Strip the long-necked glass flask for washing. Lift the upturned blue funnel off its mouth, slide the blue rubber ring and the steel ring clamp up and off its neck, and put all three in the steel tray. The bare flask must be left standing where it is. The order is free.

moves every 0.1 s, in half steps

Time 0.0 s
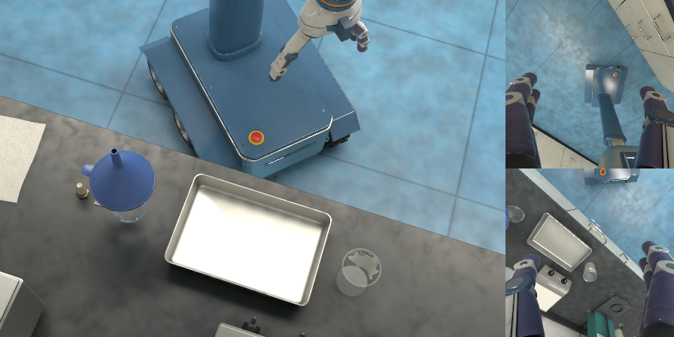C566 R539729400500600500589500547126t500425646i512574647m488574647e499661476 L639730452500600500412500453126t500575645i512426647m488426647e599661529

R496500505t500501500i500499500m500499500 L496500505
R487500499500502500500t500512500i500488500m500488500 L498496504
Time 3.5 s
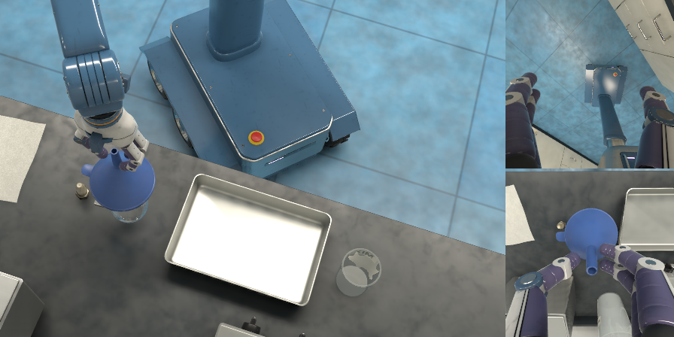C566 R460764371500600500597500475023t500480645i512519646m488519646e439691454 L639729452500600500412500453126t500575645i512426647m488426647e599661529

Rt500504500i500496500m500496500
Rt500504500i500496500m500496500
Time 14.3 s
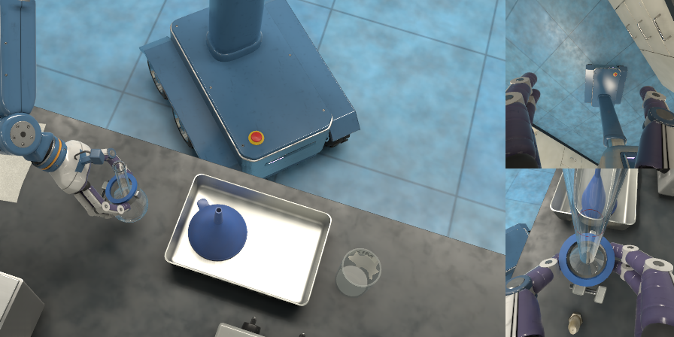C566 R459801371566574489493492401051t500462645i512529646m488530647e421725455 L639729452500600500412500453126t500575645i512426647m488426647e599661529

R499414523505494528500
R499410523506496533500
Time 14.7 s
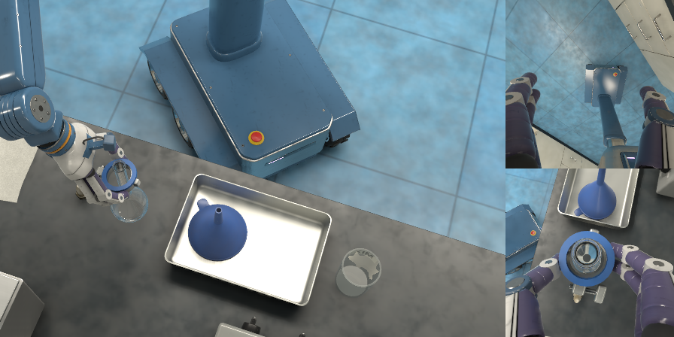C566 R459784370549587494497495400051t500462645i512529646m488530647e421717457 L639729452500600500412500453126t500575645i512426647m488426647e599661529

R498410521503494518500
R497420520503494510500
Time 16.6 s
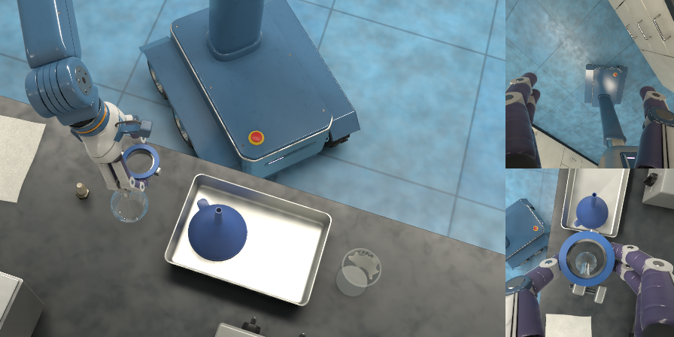C566 R472766367536593493490497401051t500462645i512529646m488530647e434697454 L639729452500600500412500453126t500575645i512426647m488426647e599661529

R597500485501532504500
R601508483500534503500
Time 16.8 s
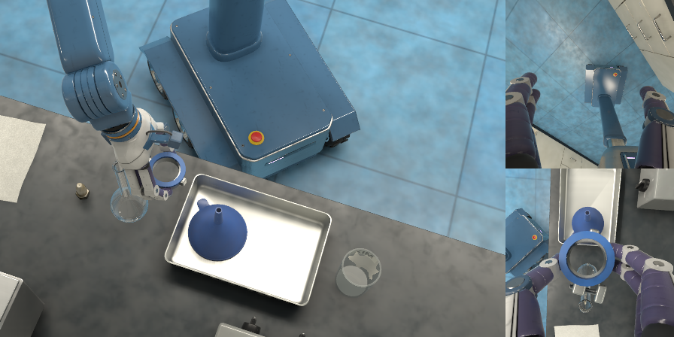C566 R483766364533594490479497402051t500462645i512529646m488530647e442692451 L639729452500600500412500453126t500575645i512426647m488426647e599661529

R598516482500532503500
R595526482500530503500
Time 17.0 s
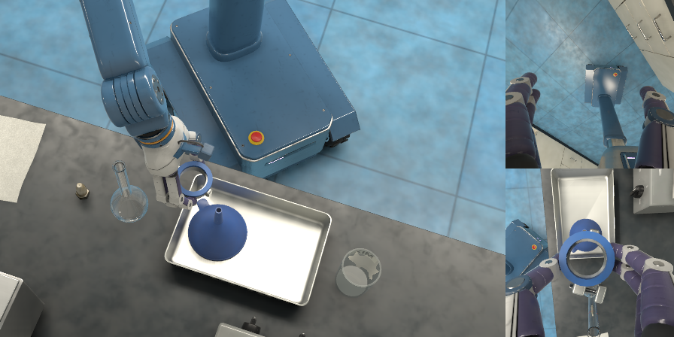C566 R494768361531594486467497405051t500462645i512529646m488530647e452688448 L639729452500600500412500453126t500575645i512426647m488426647e598661529

R594534480500530503500
R591542480500528503500
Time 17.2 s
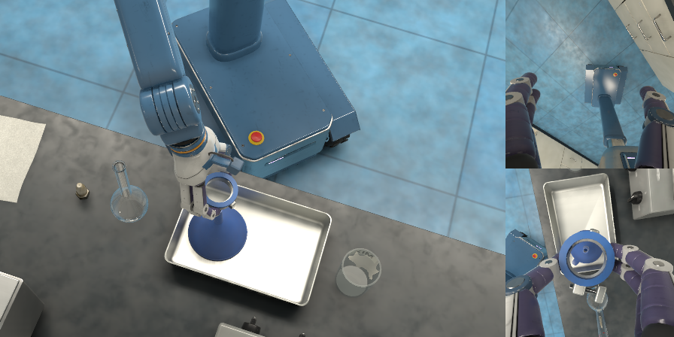C566 R504772358527595484458497409051t500462645i512529646m488530647e463686445 L639729452500600500412500453126t500575645i512426647m488426647e598661529

R592546481500528503500
R592548481498528501500
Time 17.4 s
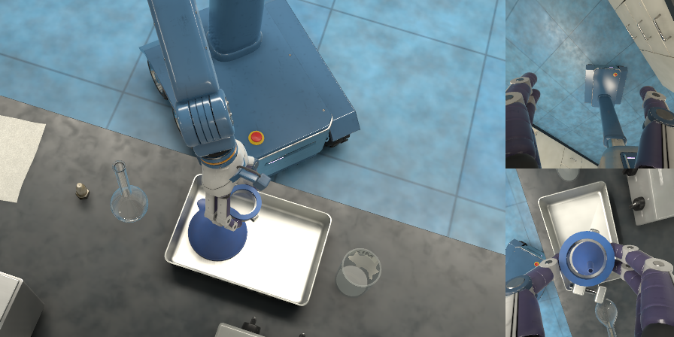C566 R514778355524595481449496414051t500462645i512529646m488530647e475687441 L639730452500600500412500453126t500575645i512426647m488426647e599661529

R589550481498528501500
R579558483500524500500
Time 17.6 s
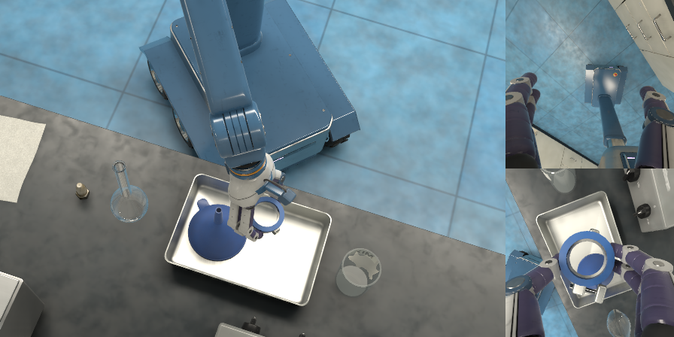C566 R524783353521595479441496420051t500462645i512529646m488530647e486690438 L639730452500600500412500453126t500575645i512426647m488426647e599661529

R570572488500520500500
R549586493498516501500
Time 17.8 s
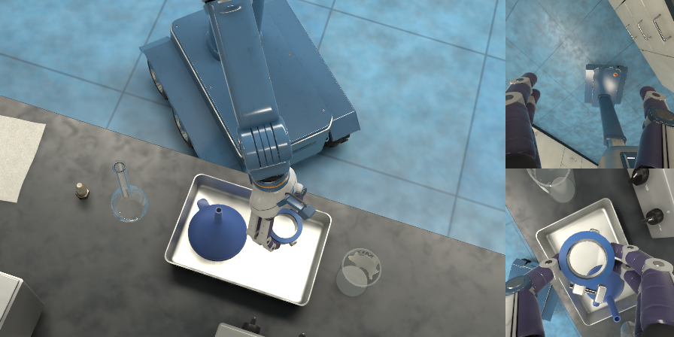C566 R532791351519596478435496424051t500462645i512529646m488530647e495696436 L639730452500600500412500453126t500575645i512426647m488426647e599661529

R528594498498510501500
R508594501
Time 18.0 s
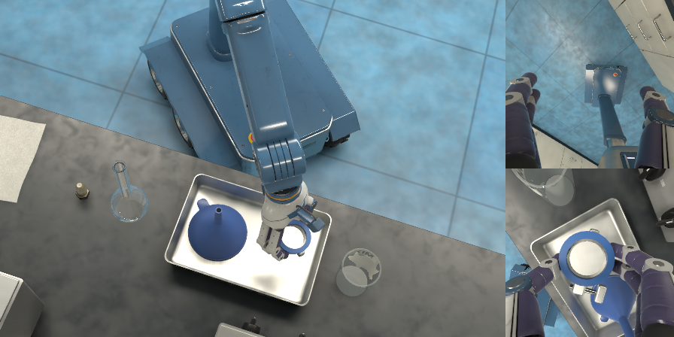C566 R536802350517596478432495427051t500462645i512529646m488530647e500703433 L639730452500600500412500453126t500575645i512426647m488426647e599661529

R498590504
R493568505
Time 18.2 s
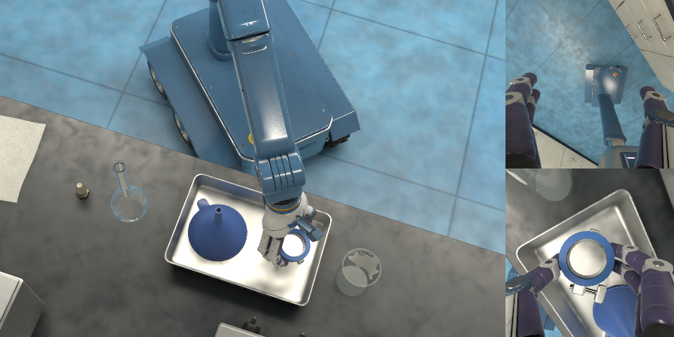C566 R536812349517596478432495427051t500462645i512529646m488530647e502710431 L639730452500600500412500453126t500575645i512426647m488426647e599661529

R495550506
R495532506
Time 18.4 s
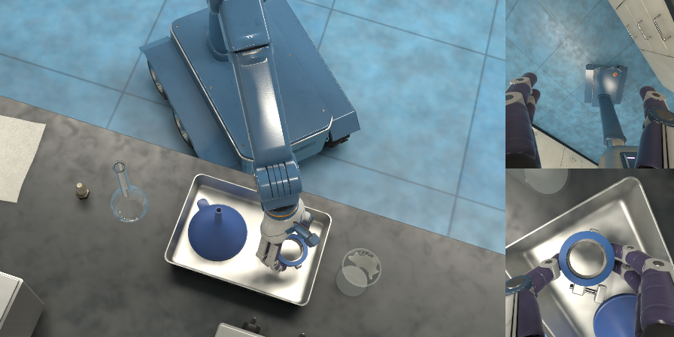C566 R536818349518596477432495427051t500462645i512529646m488530647e503714430 L639729452500600500412500453126t500575645i512426647m488426647e599661529

R494524509
R495508506
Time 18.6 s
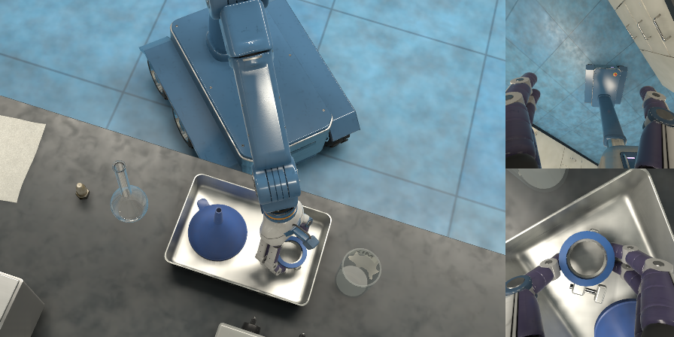C566 R536821350518596477432495427051t500462645i512529646m488530647e503716429 L639729452500600500412500453126t500575645i512426647m488426647e599661529

hold
hold
